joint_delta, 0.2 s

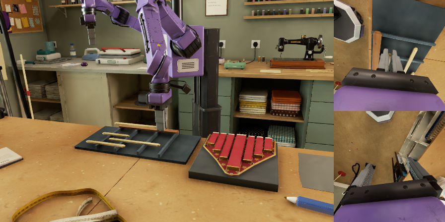R joints 119 5 90 66 69 130 -162, 487 41 314, 0 0 -100, 0 100 0, 94. L joints 139 16 -61 109 55 -51 -110, 276 603 59, 0 0 -100, 54 84 1, 11. Torso joints 779. Camera 455 1491 408, -21 -93 -31, -97 23 -3

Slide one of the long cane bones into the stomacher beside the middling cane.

R501501500501500501500500 L503499482519517499500489
